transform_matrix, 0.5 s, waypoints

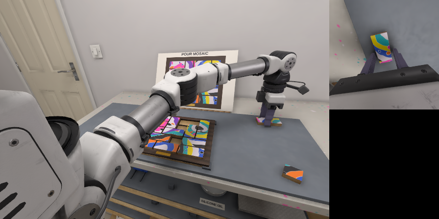R 810 -362 33, -1 1 -100, -100 -9 1, 48. Base. Camera 194 -193 389, 81 35 -47, 35 -93 -9
matrix: 0.089 -0.996 -0.014 0.810 -0.996 -0.089 0.011 -0.362 -0.012 0.013 -1.000 0.033; gripper: 0.048
base: 0.000 0.000 0.000

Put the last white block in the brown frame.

gripper: 0.032
